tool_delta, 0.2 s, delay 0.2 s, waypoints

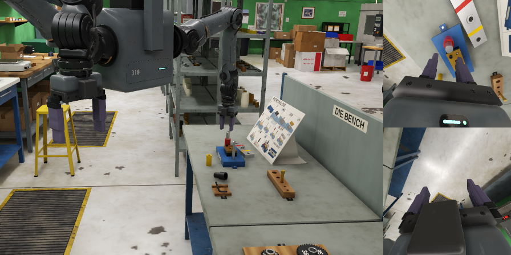R -233 251 773, 0 100 0, -61 0 -79, 94. L 199 578 1900, 1 100 1, 86 0 -50, 43. Base. Camera 730, 1 29 96, 100 -3 0

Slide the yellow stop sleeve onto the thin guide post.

R500500500 L461500513499500519500 B500500500
